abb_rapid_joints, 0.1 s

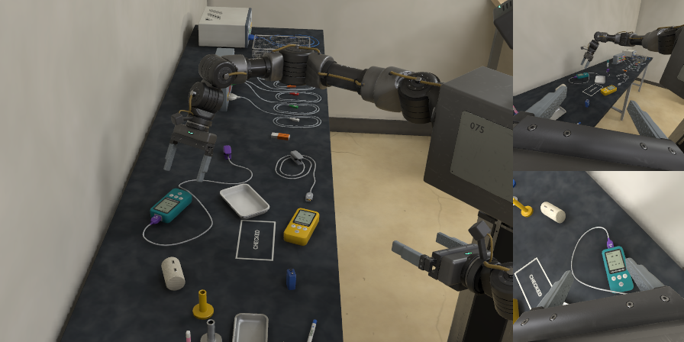R joints 66 83 -60 74 -66 11 -119, 511 -671 137, 52 17 -84, 34 -94 2, 95. L joints 61 38 -42 113 -52 27 -120, 469 48 310, -14 -97 -19, -96 18 -21, 110. Torso joints 742. Camera 1349 556 1075, -56 -63 -53, -75 66 2
T_ROB_R: MoveAbsJ [65.7,82.9,-59.6,73.7,-66.0,10.6,-118.6], vmax, fine, tool0;
T_ROB_R: g_MoveTo 95.0;
T_ROB_L: MoveAbsJ [61.2,38.3,-42.5,112.8,-52.0,26.8,-119.7], vmax, fine, tool0;
T_ROB_L: g_MoveTo 110.0;
Set_torso [742.4];

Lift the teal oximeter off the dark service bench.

T_ROB_R: MoveAbsJ [74.9,73.7,-70.0,54.2,-70.9,11.2,-130.4], vmax, fine, tool0;
T_ROB_L: MoveAbsJ [61.6,38.3,-42.3,112.7,-52.1,27.0,-119.3], vmax, fine, tool0;
Set_torso [738.3];
